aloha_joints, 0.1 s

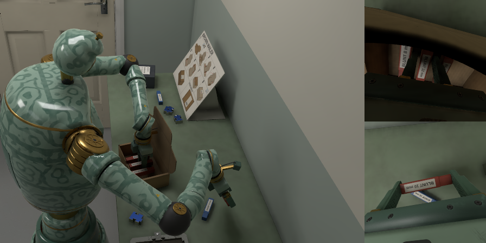R joints 72 58 -78 109 74 -83 82, 541 -300 104, 47 -4 -88, -7 -100 1, 99. L joints 87 16 -111 113 96 -85 125, 337 29 23, -1 0 -100, -1 -100 0, 31. Torso joints 334. Base. Camera -109 -1146 1245, 36 70 -62, 91 -41 8
[1.518, 0.277, -1.943, 1.964, 1.677, -1.489, 2.189, 0.28, 1.254, 1.019, -1.358, 1.901, 1.300, -1.444, 1.439, 0.90, 0.334, 0.000, 0.000, 0.000]

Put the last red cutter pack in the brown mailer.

[1.587, 0.284, -1.918, 2.014, 1.754, -1.516, 2.213, 0.29, 1.270, 1.057, -1.404, 2.019, 1.289, -1.474, 1.522, 0.86, 0.335, 0.000, 0.000, 0.000]
